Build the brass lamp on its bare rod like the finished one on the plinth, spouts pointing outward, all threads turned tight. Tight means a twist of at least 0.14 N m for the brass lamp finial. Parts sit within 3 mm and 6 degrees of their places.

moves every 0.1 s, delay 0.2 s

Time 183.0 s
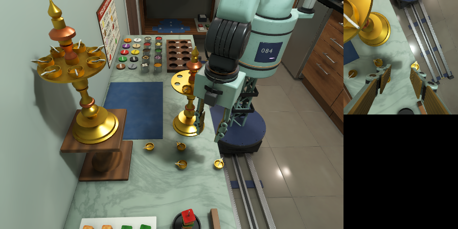C545 R536649371500600501585501447056e568467429

R525533486499503500500
R516526492
R508518496
R502509499498500499500
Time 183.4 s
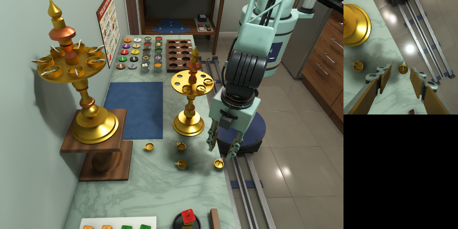C545 R546663366499600501583502444056e573477419

hold
hold
hold
R500506500
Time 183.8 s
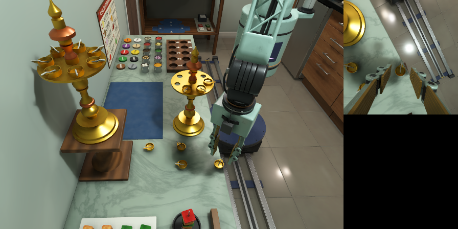C545 R547665365500600500583500444056e573478418

R500511500
R500519500
R500522500
R500519500
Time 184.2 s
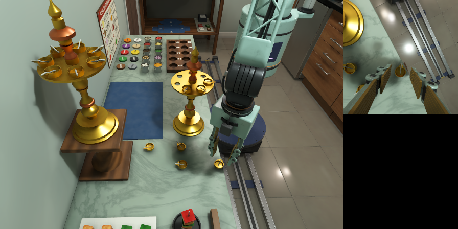C545 R547670365500600500583500444056e571482417

R500513500500500500460
R500507500500500500460
R500504500499500500460
R500501500499500501460
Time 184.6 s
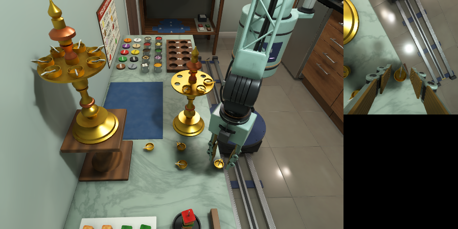C545 R547676365500600500583500444044e570487414

R500500500500500501490
R500500499500500500490
R500500500500500500490
hold
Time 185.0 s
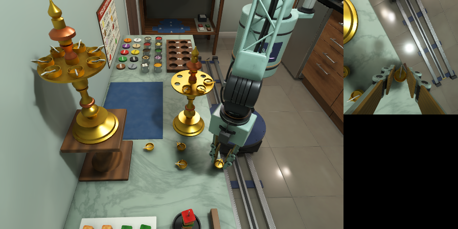C545 R547677365500600500583500444035e570487414

hold
hold
hold
R500492501
R500483502
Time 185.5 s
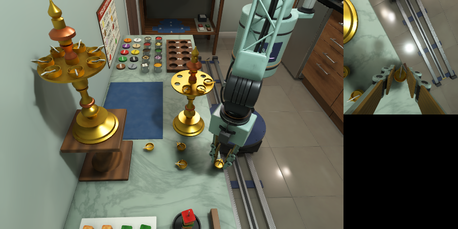C545 R547677365500600500583500444034e571487414

R500470508500501500500
R500462514500502499500
R499455520500503499500
R500454525501503500500
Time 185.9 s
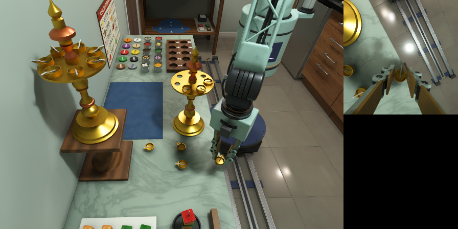C545 R547670367499600499582500443034e572481418

R500455527502503500500
R500455526502503499500
R499455526502504499500
R499455527502504499500
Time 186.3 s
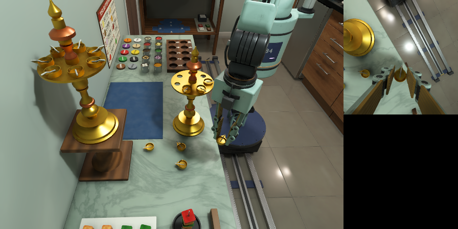C545 R547647378499600498580500439034e575457433

R500455528502504500500
R499455528502504500500
R497456529502504499500
R495457530502504499500
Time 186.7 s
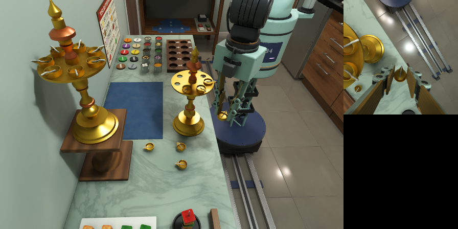C545 R547628390498600497576499435034e579441449

R494461532501504499500
R494467535502504500500
R493477540502504499500
R493487543503504499500
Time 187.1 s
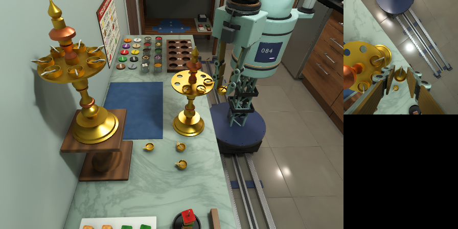C545 R545610404499600497572499430034e583427466

R490497542503504499500
R487505538503504499500
R481514530502504500500
R479519523502503500500
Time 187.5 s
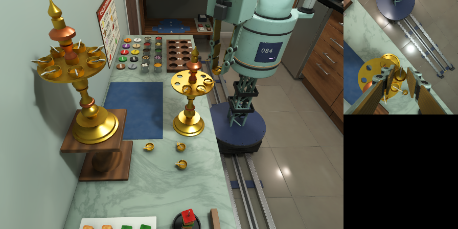C545 R542605420500600498568499427034e582423475

R483520513502502500500
R490517506501502501500
R496509502
hold
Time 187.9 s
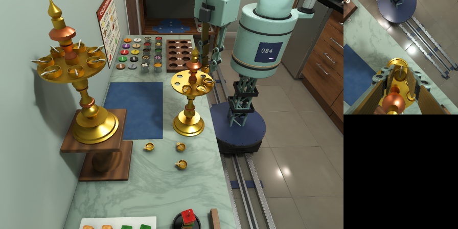C545 R534613430501600500564499423034e572427475

hold
hold
R500503500500499500500
R500506500
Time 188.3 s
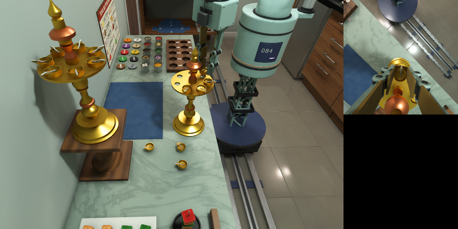C545 R533614430500600500564500423034e572427475

R500507500
R500506500
R500506500
R500506500
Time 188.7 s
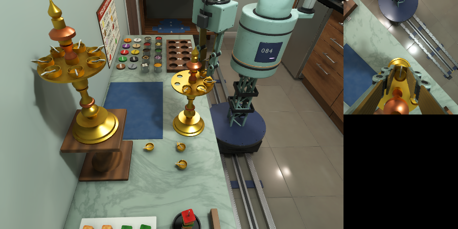C545 R533616430500600500565500424034e570428473

hold
hold
hold
R500501499500500500510
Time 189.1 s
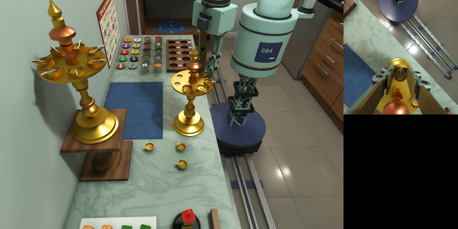C545 R533618431500600500564500424034e570429473

R500501499500500500508
hold
hold
R500496502
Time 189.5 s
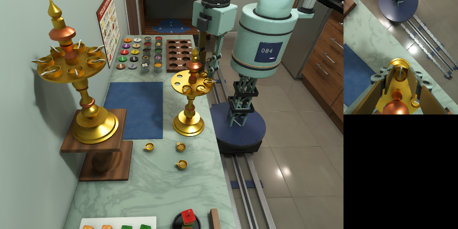C545 R533618430500600500565500424045e570429472

R500490504500499500500
R496481509500496500500
R488473515501493499500
R478470517501489498513
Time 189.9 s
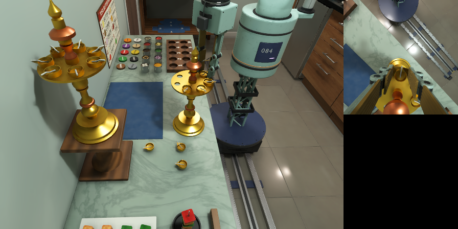C545 R533616431500600500565500424043e571428474

R468472515502486498500
R461478511503486498500
R457486503503486499500
R457493494503486499500
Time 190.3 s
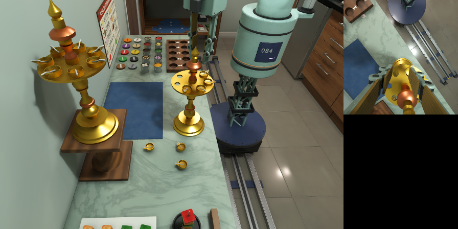C545 R523603438502600501578499437056e570422486

R459498485504486500500
R464502476504486500500
R473504469503487500500
R483505461502487501500
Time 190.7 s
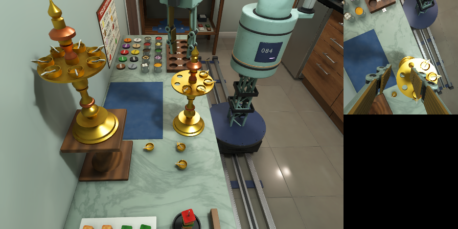C545 R507599436504600505588499453056e562427484

R493506453502486501500
R502508448502485501500
R508511448502485501500
R515515451502485501500
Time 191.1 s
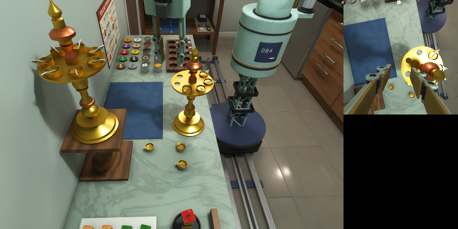C545 R499601417504599511597499474056e557439467

R520521455501484501500
R521528460501483501500
R520534466501483501500
R516541473501483501500
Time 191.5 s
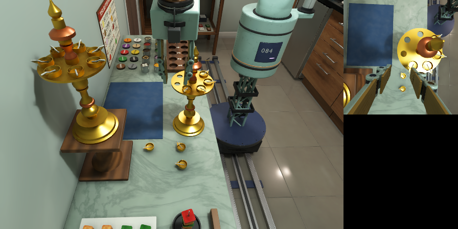C545 R505609396501599516600499498056e560449451

R511546481501482501500
R506549488501482501500
R502552493501482501500
R499553496501482501500
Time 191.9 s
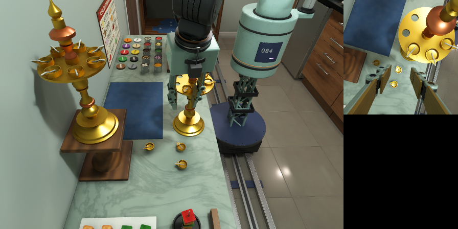C545 R511624386496598520598500521056e561459440

R499553496501482502500
R500550496501483502500
R500546497501485502500
R499538499500488502500
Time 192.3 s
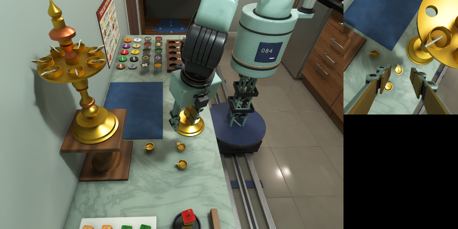C545 R511647384490597521589499546056e559473429

R500527500499493501500
R500514500499497501500
R500505501
hold
